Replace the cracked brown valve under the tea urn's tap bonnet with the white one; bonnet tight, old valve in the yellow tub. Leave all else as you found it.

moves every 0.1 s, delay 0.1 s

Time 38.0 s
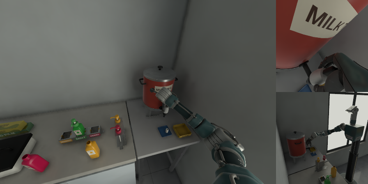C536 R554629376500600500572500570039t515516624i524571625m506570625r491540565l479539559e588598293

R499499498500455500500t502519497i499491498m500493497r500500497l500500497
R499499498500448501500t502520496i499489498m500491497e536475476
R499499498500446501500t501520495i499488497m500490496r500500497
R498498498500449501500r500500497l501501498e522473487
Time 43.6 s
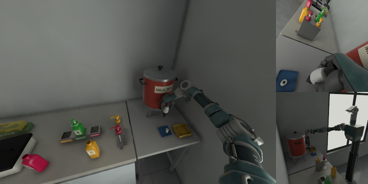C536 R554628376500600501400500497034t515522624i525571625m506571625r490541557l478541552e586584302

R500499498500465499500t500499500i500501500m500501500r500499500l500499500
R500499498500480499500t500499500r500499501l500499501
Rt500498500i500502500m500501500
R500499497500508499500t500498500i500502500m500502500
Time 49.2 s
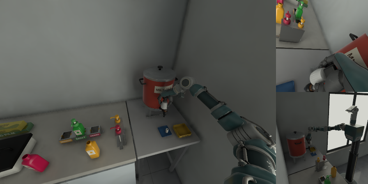C536 R546616372501600500417500555034t515521624i524570626m506569625r490543556l478542551e601583288

R483522488500518500500e508501489
R485526488500518500500t503520496i499488497m500492498
R487528489500519500500t502516497i499490498m500494499
R488529490500519500500
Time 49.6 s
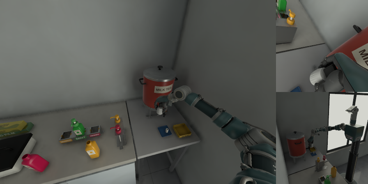C536 R539626367501600500435500576034t515521624i524570626m506569625r490543556l478542551e604585283

R489530491500518501500t502518496m500493498
R490530491500518501500t502517497m500494498
R491529492500518500500
R492528492500518499500
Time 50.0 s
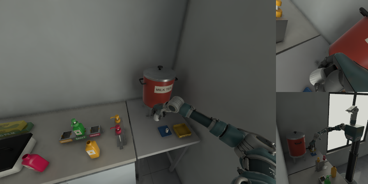C536 R535639364500600500458500591034t515521624i524570626m506569625r490543556l478542551e602591282

R493527493500519499500
R493525494501519500500
R493523495501518500500
R494521496500518500500
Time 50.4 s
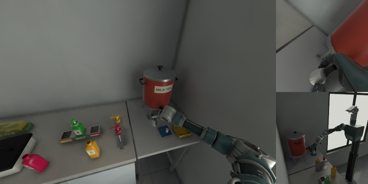C536 R532651362500600500484500599034t515521625i524570626m506569625r490543556l478542551e596601281

R495521496500518500500
R496526497500513500500
R498529497500507499500
R499525498500503499500
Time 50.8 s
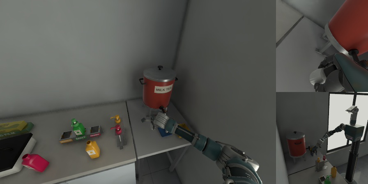C536 R530662361500600500506500600034t515521625i524570626m506569625r490543556l478542551e590609280

R499519498
R499514499
R499510499
R500505499
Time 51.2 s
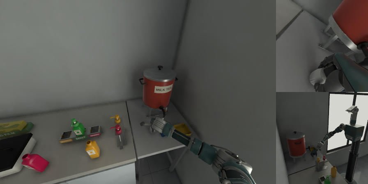C536 R530670361500600500508500600034t515521625i524570626m506569625r490543556l478542551e588612279

hold
Rt503519495i498489497m500493497
Rt503521495i498488497m499492497
R499499499t503523494i498486497m499491497
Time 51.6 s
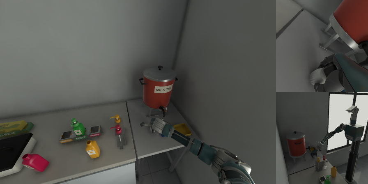C536 R530671361500600500508500600034t515521624i524570626m507569625r490543556l478542551e588612279

R499499499i498486496
Rm500491497
hold
Rt502520495i499489497m500493497
R499500498500499500500t501508499i499495499m500497499
R499501498500498500500t500499500i500501500m499500500
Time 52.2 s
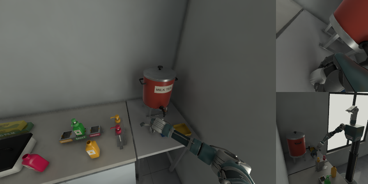C536 R530671361500600500508500600034t515521624i524570625m506569625r490543556l478542551e588612279

Rm500501500
R500501498t500498500i500502500m500502500
Rt500498500i500502500m500503500
Rt500496500i500505500m500505500r500500501
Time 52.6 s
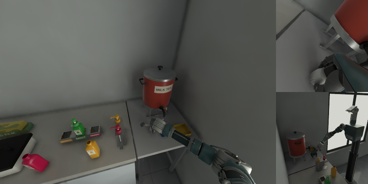C536 R530671361500600500506500600038t515518625i524573626m506571625r490543556l478542551e588612279

R499493499t500491500i500510500m500510501r500499502l500499501
R499484499t500490500i500512500m501512501r500498506l501498505
R500473499t500493500i500508500m501510500r500499504l500498504
R500466499r500499503l501498506
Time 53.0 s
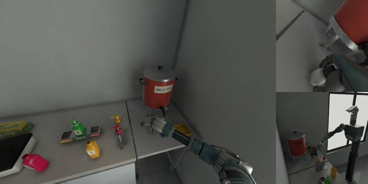C536 R530667361500600500506500600058t515510625i524583626m506582626r490541559l479540554e590610279

R499464499r500498503l500499504
R499465499r500498504l501500504
R499472499l500500502
R499480499r500500502
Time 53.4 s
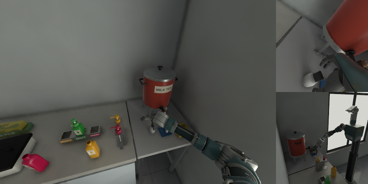C536 R530652361500600500506500600062t515508625i524585626m506585625r490539564l479539559e592606282

R499489499r500501501
Rr500501501
R499499499r500501501
hold
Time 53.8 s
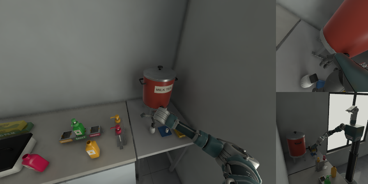C536 R530648361500600500506500600062t515508625i524585626m506585625r490540566l478539559e592605282

hold
Rt500499500i499503500m500497499
Rt500494501i497509501m499481492
Rt500486500i494515500m499464474
Rt500483498i494516498m500464458
Rt500486498i494511497m503478463
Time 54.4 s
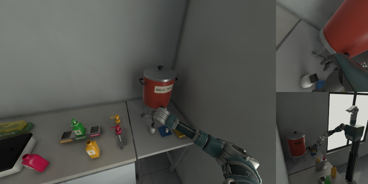C536 R530648361500600500506500600064t515498625i520597626m503557609r490540566l478539559e592605282

Rm502493477
Rm499499490
Rm500499494
hold
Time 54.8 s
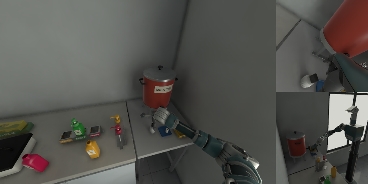C536 R530648361500600500506500600072t515488623i515605624m506544577r490540566l478539559e592605282

hold
R506493495502505504500t500508502i500491502
R514487491504510509500t500514502i500485502
R520484488505512511500t500516501i500483501e526483480
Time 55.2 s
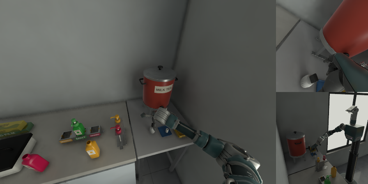C536 R532646360496600502511498599066t515491624i515601625m507543574r490540566l478539559e596603278

R524483489505513512500t500511500i500488500
R526482491505514512500t500509500i500489500
R528481493504514512500t500511500i500488500
R530480497504513512500t500512500i500488500
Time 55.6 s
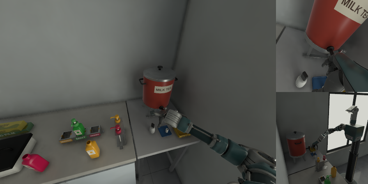C536 R542639356479597512532495595041t515507625i515583625m507543574r490540566l478539559e607593269

R532478501505513512500t500510500i500494500
R531477506505514512500t500509500i500495500
R528477512505514512500t500500499i500496500e514466491
R522478520504513511500t500507499i501487498m500500498r500500498l501500499e506482498
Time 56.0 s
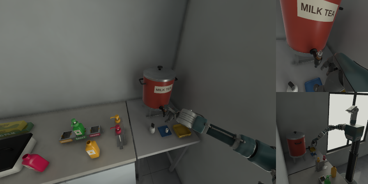C536 R555629359466591525551496586024t515519625i515574625m507543574r490540566l478539559e615578263

R515480525504511510500t500502500i500499500m500501500r500500501l501500500e499502502
R507485524504509508500t500507499i500495499r499500500e495513505
R502490518503506505500t500501500i499505501r500500501l500500501e494514506
R499494508501503503500e496509503
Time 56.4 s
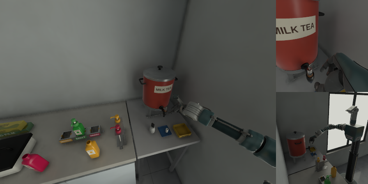C536 R561621369458584536564499577017t515523624i515568625m507544574r490540566l479539559e614581265

R499498501e499503500
hold
Rt500499500
R498500499
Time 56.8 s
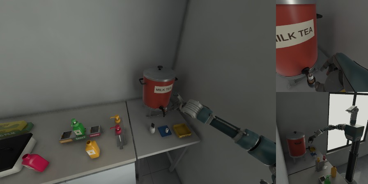C536 R561621371457583537565500576019t515523624i515571626m507544574r490540566l479539560e613582265

R493504504
R488508509t500502500i500496500
R486509511t500504501i500494500
R488508508i500494500
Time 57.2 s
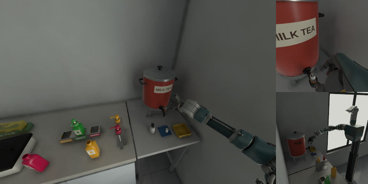C536 R558623373457583536565500576018t515523624i515569626m507544574r490540566l479539560e609590269

R492506504t500504500i501494500
R495505501t500506500i501494500
R498503500t500506500i501494500
Ri500494500
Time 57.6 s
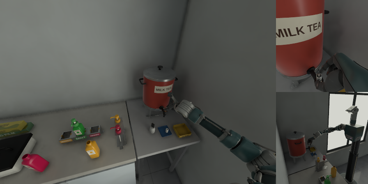C536 R555626376457583536565500576009t515529625i516562626m507544574r490540566l479539560e607593270

R499499499t499505500i500494500
Rt500504499i500496499
Rt500509497i501493497m500499498r500500498l500500498
Rt501513496i502489495m500500497r500500497l501500497
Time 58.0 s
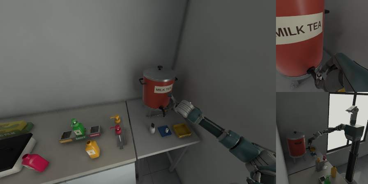C536 R555626376457583537565500576006t515531625i516559626m507544574r490540566l479539560e607594270

hold
Rt501512496i502487496m500500497r500500497l501501497
Rm500500497r500500497
Rm500500497l500500498
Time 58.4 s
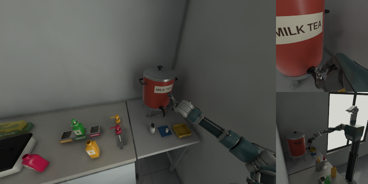C536 R555626376457583537565500576004t515532624i516559626m507544570r490540562l479539556e607594270

Rm500500497r500500497l500500498
R500498498
Rm500500497r500501497l500501498
R500499499
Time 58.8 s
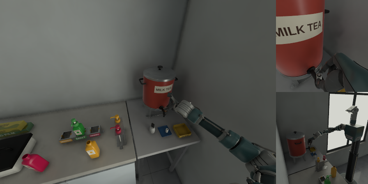C536 R555626376457583537565500576004t515532624i516558626m507544567r490540559l479540554e607593270

hold
Rt502512497m500500497r499501498l500501498
R499495498
R499486498
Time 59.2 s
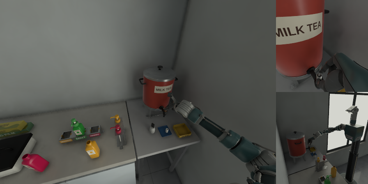C536 R555626376457583536565500576004t515532624i516558626m507544564r490541557l478541552e607593270

R503486490i502488496m500501499r500502499
R510495477
R514511470e521471476
R513529470e515482475
